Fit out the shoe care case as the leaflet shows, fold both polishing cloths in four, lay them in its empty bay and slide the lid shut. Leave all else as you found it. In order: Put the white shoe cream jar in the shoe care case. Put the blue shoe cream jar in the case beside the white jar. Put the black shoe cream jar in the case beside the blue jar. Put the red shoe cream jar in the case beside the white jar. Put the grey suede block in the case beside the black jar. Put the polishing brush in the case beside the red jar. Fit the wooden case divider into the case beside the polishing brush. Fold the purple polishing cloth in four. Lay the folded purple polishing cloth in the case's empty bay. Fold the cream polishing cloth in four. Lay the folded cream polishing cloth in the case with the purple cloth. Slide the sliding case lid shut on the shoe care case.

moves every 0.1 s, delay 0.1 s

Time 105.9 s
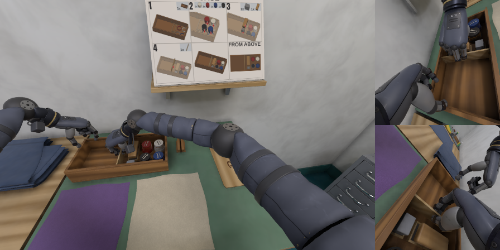C538 R425624354491597523401494488000t515538624i523552625m507553625r490543556l478542551e526574319 L391611359500600500428500431032t515485624i515422625m506456574r491459566l479461559e376576267 E489537

R501502500
hold
hold
R500502500
Rt502517494i498492497m499493497
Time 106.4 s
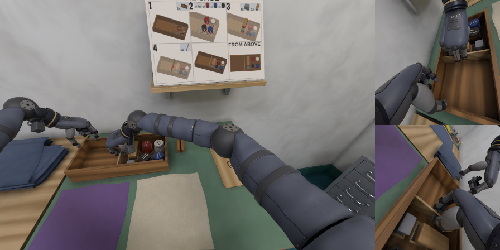C538 R425624355491597523401493488000t515538624i523552625m507553625r490543556l478542551e527574319 L391611359500600500428500431032t515485624i515422625m506456574r491459566l479461559e376576267 E489537

R500500500t501506498i499497499m499498499
R500497500t500499500i500501500m500501500
R500485500t500498500i500502500m500502500
R500471500t500497500i500503500m500503500e503482502
R501463500t500496500i500504500m500504500e501477503
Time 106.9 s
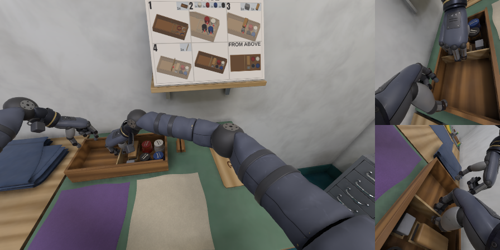C538 R425622354491597523401494488004t515536624i523554625m507555626r490543556l478542551e527573319 L391611359500600500428500431032t515485624i515422625m506456574r491459566l479461559e376576267 E489537

R501466500t500494500i501507500m500507500r500498503l501498503e502480501
R501479500t500497500r500497504l500499503
Rm499504500r500498506l500499504
Ri500502500
R500500500l501498504
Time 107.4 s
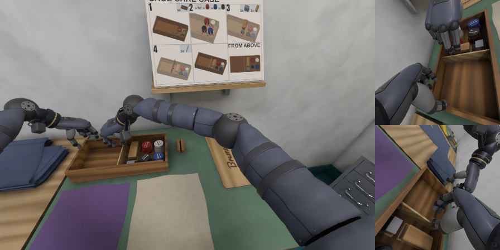C538 R425610354491597523401494488016t515531624i524562625m507563626r490540560l478541554e527566320 L391612359500600500428500431032t515485624i515422625m506456574r491459566l479461559e376576267 E489537

Rr500500502 B499500500
Rr500500502l501499503 B491500498
Rr500500502 B476500494
Rr500500502 B460500489
B451501486
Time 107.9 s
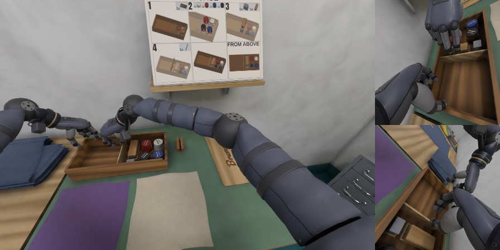C538 R426611354491597523401494488017t515531624i524563625m506563626r490540564l479539559e528565318 L391613358500600499428499431032t515485624i515422625m506456574r491459566l479461559e376576265 E489537

B449501485
B455501488
B467500493
B484500497
hold
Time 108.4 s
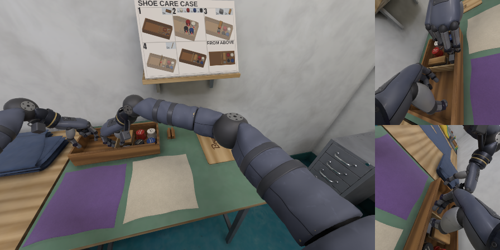C537 R425609355491597524401493488017t515531624i524563625m506563626r490540566l479539559e526566322 L391611359500600500428500431032t515485624i515422625m506456574r491459566l479461559e375576269 E488537

hold
hold
hold
hold
hold
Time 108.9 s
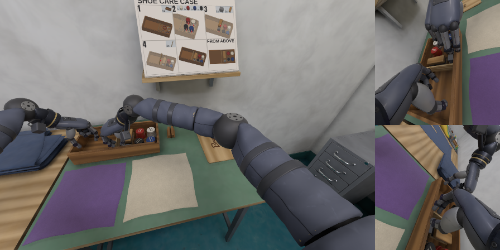C538 R425610354491597523401494488017t515531624i524563625m506563626r490540566l479539559e527566320 L391612359500600500428500431032t515485624i515422625m506456574r491459566l479461559e376576267 E489537

hold
hold
hold
Li500499500
Lt500505501i500493501m500500508r499501502l500500501
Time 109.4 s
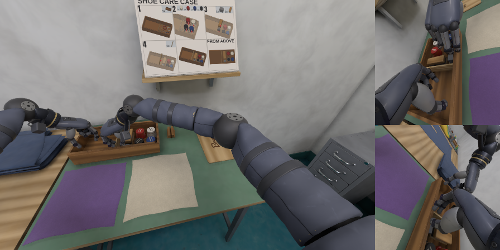C538 R425610354491597523401494488017t515531624i524563625m506563626r490540566l479539559e527566320 L391612359500600500428500431032t515485624i515422625m506456574r491459566l479461559e376576267 E489537

Lt500514501i502485501m499495527r499502518l501504509
Lt500522499i505478499m498462546r497480547l499495533
Lt500521498i502481498m499440541r496452552l496465547
Li501491499m500446522r498439534l491436532
Li501496499m499475503r500453509l493443509
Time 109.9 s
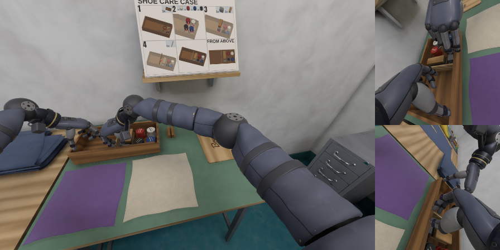C538 R425610354491597523401494488017t515531624i524563625m506563626r490540566l479539559e527566320 L391612359500600500428500431080t515506624i520398625m506425622r488442613l478456595e376576267 E489537

Li502499500m499489499r501478499l498470495
Lr500490498l501491496
Ll501496498
Rt500499500i500501501 Lm500499500l500497498
Rt500494501i500508502m500503500r500500502 Ll500497499
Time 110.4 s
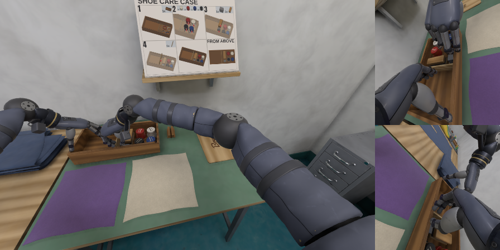C538 R425610354491597523401494488017t515531624i524563625m506563626r490540566l479539559e527566320 L391612359500600500428500431096t515512623i521394624m504394625r487394622l472397603e376576267 E489537

Rt500481502i500520503m500515502r500497513l501497506
Rt500469501i498534500m499529502r498514542l500502529 Ll500500501
Rt500466498i497533497m498533500r496543553l497528547 Ll500500501
Rt500474497i498522496m498523499r498568538l493558538
Rm499516497r500548514l493563512 Ll500499500
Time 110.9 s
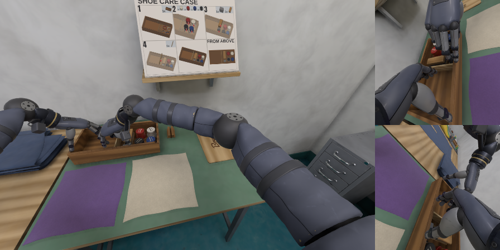C538 R425610354491597523401494488086t515497625i522600626m505595627r487565618l478552601e527566320 L391612359500600500428500431096t515512623i521394624m504394625r487393622l472397603e376576267 E489537

Rr501522500l496538495
Rm500505499r500509498l500512495
Rl500504498
hold
hold
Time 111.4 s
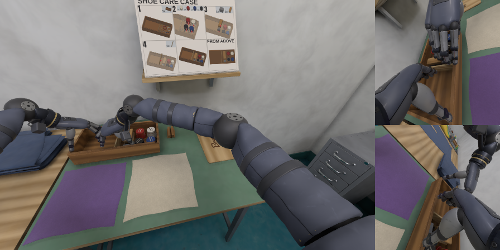C538 R425610354491597523401494488096t515488623i521606624m504607625r487606622l472603603e527566320 L391612359500600500428500431096t515512623i521394624m504394625r487393622l472397603e376576267 E489537

R500502495499505500500t500510501i500495501m500495500r500495500l500496502 L499500493500497500500t500491501i500505501m500505500r500505500l500504502
R500504490498510501500t500517502i500488501m500488500r500488500l500491505 L497499485500494500500t500484501i500512501m500512500r500512500l500510505
R501507484497516501500t500516501i500487501m500488500r500488500l500490505 L494499477500491500500t500485501i500513501m500512500r500512500l500511505
R501509480496521501500t500512500i500489500m500488500r500488500l500489504 L493499471500488500500t500488500i500512500m500512500r500511500l500510503
R500510478495524502500t500504500i500490500m500488500r500489500 L492500466500486500500t500494500i500510500m500512500r500511500l500505501
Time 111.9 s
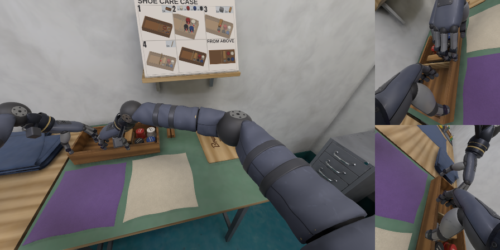C538 R426612349494598521400493506074t515504625i521593626m504595625r487594622l472594607e529564321 L390612352500600500435500424076t515496624i521407626m504405625r487405622l472408608e371577260 E489537

R501511477494526502500t500503500i500496500m500495500r500495500l500496501 L491501463500484500500t500496500i500504500m500505500r500505500l500503500
R501512475494527501500t500502500i500496500m500495500r500496500l500498500 L491505461500483499500t500498500i500503500m500505500r500505500
R501512475494527501500t500507500i500499500m499500500e492510498 L492509461500483499500t500495500i500501500m500499500e490497471
R500511476494527502500t500501500i500498500m500498500e490524497 L492514463500483500500t500499500i500502500m500502500e490488454
R501512477494527502500t500506500i500497500m500498500e488526495 L492519465501483500500t500495500i500502500m500502500
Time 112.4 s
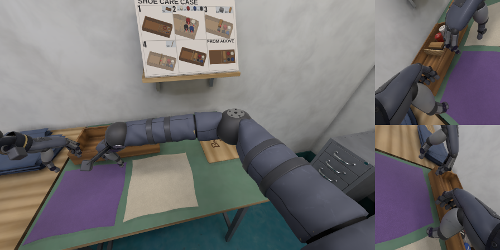C538 R426618337499599513415493552059t515511624i521585626m504586625r488585622l472586609e529563321 L385614332500600500460500408060t515489624i521415626m504414625r487415622l472413609e362576236 E489537

R501511477495527502500t500498500i500499500m500499500e483516493 L493520466501484499500t500502500i500501500m500502500
R501511476495526501500e481510492 L494521467500485499500t500502500
R501511477495524501500i500501500e482509492 L493520472500486500500
R501512480495522501500e484510492 L495519478500489500500
R501517487497515501500e487518492 L498518487499494500500
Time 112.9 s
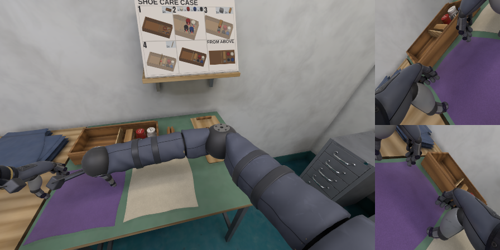C538 R427625324500600503447497585059t515510624i521584626m504585625r488585622l472586609e521572318 L381625316500600501487501401060t515490624i521416626m504416626r487415622l472413609e360568215 E489537

R501521493498508500500e494524493 L499517495
R500515498499504500500e497518495 L500512499500499500500
R500505500
L500500500500500500500
hold
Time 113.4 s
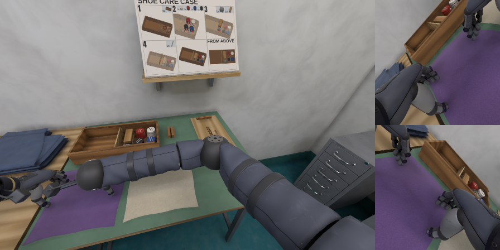C538 R427631321500600501458499591059t515510624i521584626m504585625r488585622l472586609e517580314 L381631313500600501492501400060t515491624i521416626m504416626r487415622l472413609e360567212 E489537

hold
hold
hold
hold
Re501500500 Le500505499
hold
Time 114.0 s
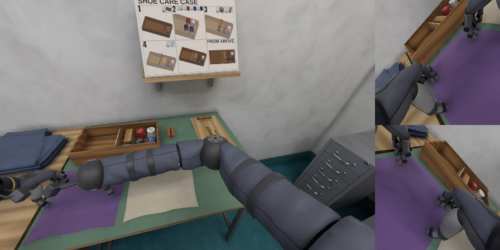C538 R427631321500600501458499591059t515510624i521584626m504585625r488585622l472586609e517580315 L381631313500600501491501400060t515491624i521416626m504416626r487415622l472413609e360567212 E489537

Re500499500 Le501507499
hold
Re500499500 Le501509498
hold
Le502513499
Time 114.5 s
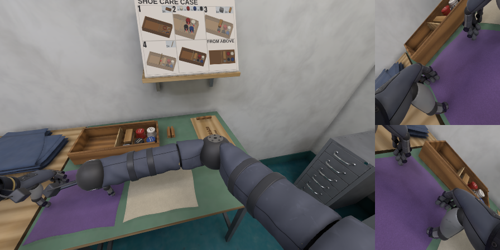C538 R427631321500600501458499591059t515510624i521584626m504585625r488585622l472586609e517580315 L380631313500600501491501400060t515491624i521416626m504416626r487415622l472413609e360571212 E489537

Le502515498
Le503518498
Le504522498
Le506527498
Le509534500
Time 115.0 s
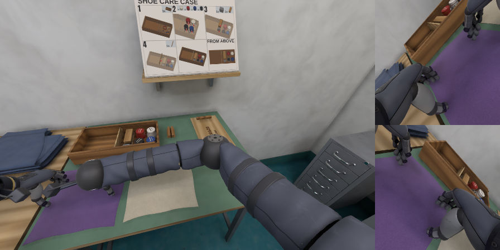C538 R427631321500600501458499591059t515510624i521584626m504585625r488585622l472586609e517579315 L381631313500600501491501400060t515491624i521416626m504416626r487415622l472413609e361579211 E489537

Le512538501
Le515541503
Le517542506
Le517537507
hold
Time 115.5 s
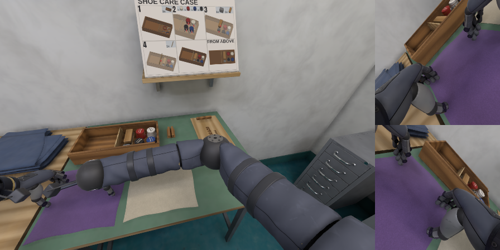C538 R427631321500600501458499591059t515510624i521584626m504585625r488585622l472586609e517579315 L381631313500600501491501400060t515491624i521416626m504416626r487415622l472413609e368599211 E489537

hold
hold
hold
R501504500 L499502500
R502509499499499500500 L499505499
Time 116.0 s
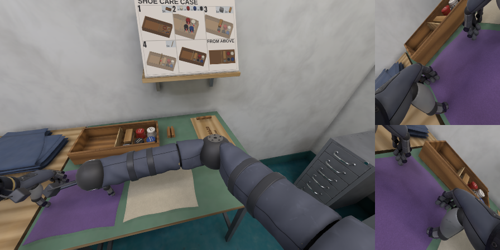C538 R427631321500600501458499591059t515510624i521584626m504585625r488585622l472586609e517579315 L381631313500600501491501400060t515491624i521416626m504416626r487415622l472413609e370604212 E489537

R502510499 L499505499
R501508500
R501506500 L500501499
Rt500503500i500498500m500498500r500498500l500498500 L500502500t500497500i500502500m500503500r500502500l500504500
Rt500505500i500496500m500495500r500495500l500495500 Lt500495500i500504500m500505500r500505500l500506500
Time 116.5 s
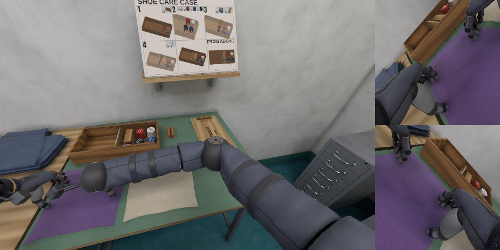C538 R427634321499600500457500590060t515510624i521584626m504585625r488585622l472586609e518581315 L380633313500600501491501400060t515491624i521416626m504416626r487415622l472413609e370604212 E489537

L500501501i500505500m500505500r500505500l500506500
Ri500495500m500495500r500495500l500496500 Lt500496500i500505500m500505500r500505500l500506500
R501505501t501505500i500495500m500495500r500495500l500495500 Lt500496500i500505500m500505500r500505500l500506500
Ri500495500m500495500r500495500 Lt500496500i500505500m500505500r500505500l500506500
Rt501500500i500495500m500496500r500495500l500495500 Lt500496500i500505500m500505500r500505500l500506500
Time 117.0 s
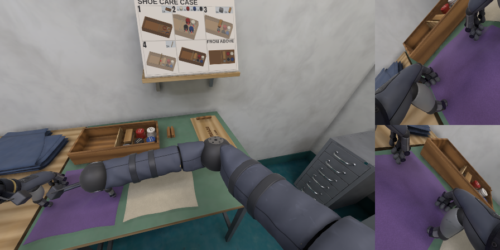C538 R427633321499600500457500590052t515512624i521579626m504578625r488577622l472578609e518581315 L380633313500600501491501400046t515484624i521424626m504424626r487423622l472424609e371604212 E489537

Ri500495500m500496500r500495500l500495500 Lt500496500i500506500m500505500r500505500l500506500
Ri500495500m500496500r500495500l500495500 Lt500496500i500506500m500505500r500505500l500505500
R501506500i500494500m500496500r500495500l500495500 Lt500496500i500506500m500506500r500506500l500505500
Rm500496500r500495500l500495500 Lt500495500i500506500m500506500r500505500l500505500
Ri500494500m500496500r500495500l500495500 Lt500495500i500506500m500506500r500506500l500505500
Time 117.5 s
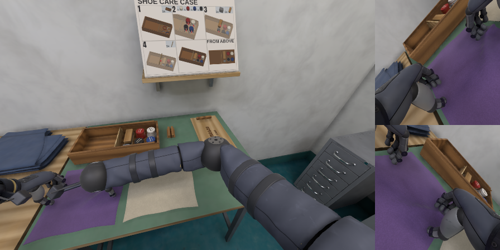C538 R427633321499600500457499590046t515511624i521573626m504572625r488570622l472571609e518581315 L380633313500600501491501400031t515478624i521433626m504432626r487431622l472432609e371604212 E489537

Ri500494500m500496500r500495500l500495500 Lt500495500i500506500m500506500r500506500l500505500
Ri500494500m500496500r500495500l500495500 Lt500495500i500506500m500506500r500506500l500505500
Ri500494500m500496500r500495500l500494500 Lt500495500i500506500m500506500r500506500l500505500
Ri500494500m500496500r500495500l500494500 Lt500495500i500506500m500506500r500506500l500505500
R501505499i500494500m500496500r500495500l500494500 Lt500495500i500506500m500506500r500506500l501505500
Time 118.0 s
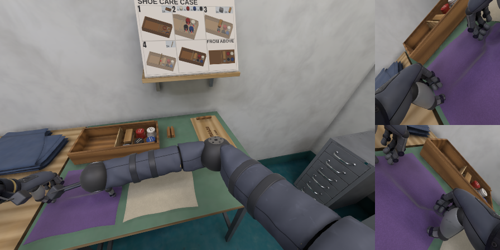C538 R427633321499600501457499590040t515511624i521566626m504566625r488562622l472562609e518581315 L380633313500600501491501400014t515471625i521442626m504442626r487440622l472440609e371604212 E489537

Ri500494500m500496500r500495500l501494500 Lt500495500i500507500m500506500r500506500l501505500
R501506500i500494500m500496500r500495500l501494500 Lt500495500m500505500r500506500l500505500
Ri500494500m500496500r500495500l500494500 L500501500t500494500i500507498m500506499r500506500l500505500
R501506499i500494500m500496500r500495500l500494500 L500502500t500494500m500506500r500506500l500505500
Ri500494500m500496500r500494500l500495500 L499503501t500494500m500504500
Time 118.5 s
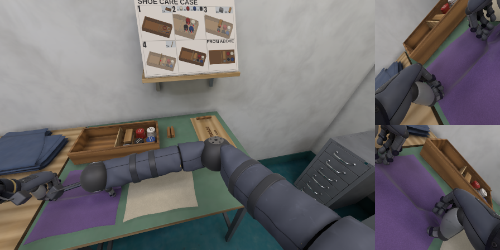C538 R427633321499600501457499590032t515511624i521557626m504560625r488554622l472553610e518581315 L380633313500600501491501400000t515463625i521451625m504451625r487450622l472448609e371604212 E489537

Ri500494500m500496500r500494500 L499503501t500493500
Ri500494499m500496500 L500503500t500492499
Ri500494498m500496500 L500504500t500491499
Rm500495500 Lt501491497m500502499
Rm500496500 L499505501t501485494i499507498m500504498
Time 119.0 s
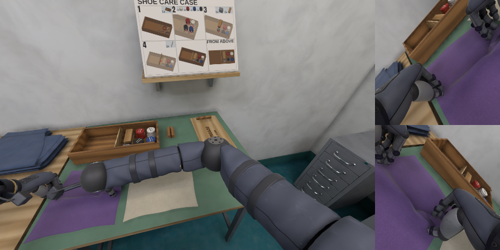C538 R427634321499600500457500590023t515513624i521548624m504553625r488547622l472549609e518581315 L380633313500600501491501400000t515460626i521450626m504453626r487453622l472451609e371605212 E489537

Rm500496500 Lt502478491i499512495m500505497
Rm500496500
Rt500514499i500501500m500501500 Li498512495
R500505501501500500500t501521498i499497499m500500499 Lt502480493
R500506501t502527496i499494498m500498499
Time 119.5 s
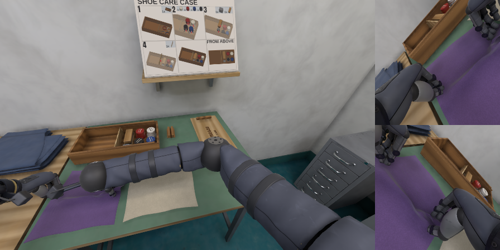C538 R427634321500600499457500590016t515517624i521547624m504548624r488547622l472549609e518581315 L380634313500600501491501400000t515456625i522450626m504454625r487453622l472451609e371605212 E489537

Rt502521496i499493498m500496499 L499505501
Rt502516497i500492497m500495499
Rt502516496i499491496m501494498
Rt502517496
hold
